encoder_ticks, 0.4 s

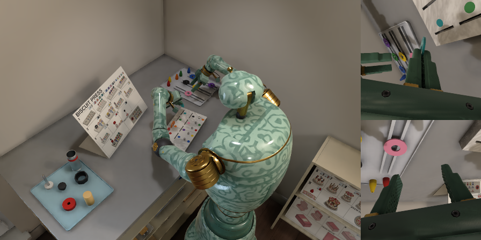R joints 39 51 -16 99 102 -99 11, 548 -342 109, 40 37 -84, -64 77 2, 60. L joints 63 -10 -44 64 93 -95 42, 514 -175 113, -8 -70 -71, 57 56 -61, 2. Torso joints 313. Base. Camera -213 740 1215, 42 -54 -73, -77 -64 2
2496,2631,1867,3173,3206,917,2176,60,2766,1930,1548,2774,3107,968,2530,2,313,0,0,2048

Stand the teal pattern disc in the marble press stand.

2458,2641,1881,3122,2948,993,2493,60,2785,1907,1477,2772,3023,951,2312,0,313,0,0,2048
